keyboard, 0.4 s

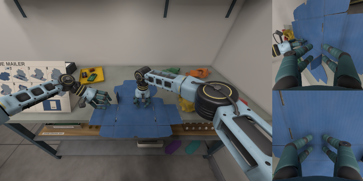R 37 492 442, 0 100 0, -100 0 -1, 23, tips 19 -19 131, 19 19 131, -19 20 131, -19 -21 132. L -166 434 395, 74 67 3, -67 74 -1, 24, tips 19 21 131, 19 -20 131, -19 -20 132, -19 20 131. Base. Camera 1330, 0 65 76, 100 0 0

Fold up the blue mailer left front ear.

R> index 0 1 0 ring 0 1 -1 L> a19 f16 s79
